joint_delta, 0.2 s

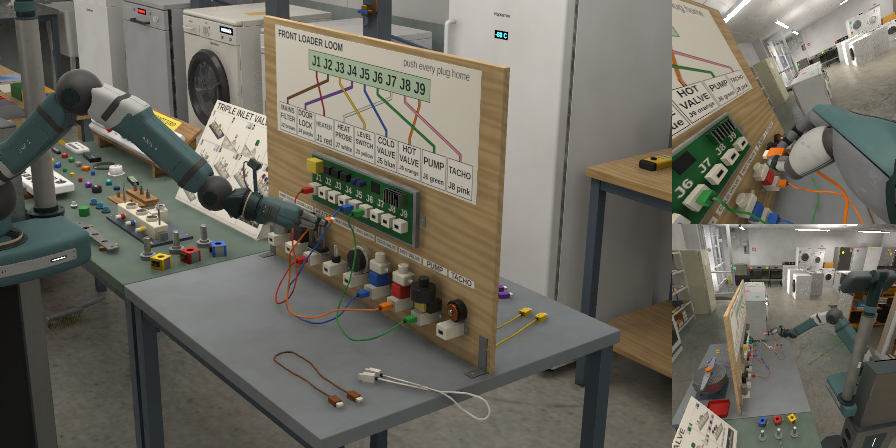R joints -41 38 94 -25 75, 607 517 276, 17 91 -38, 98 -17 3, 4, tips 18 34 124, 15 61 125, 7 45 62. Torso joints 668. Base. Camera 2252 -741 995, -74 58 -33, 62 78 -1

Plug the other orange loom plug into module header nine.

R524568385544491496t500514495i502485495m500500500 B500500500
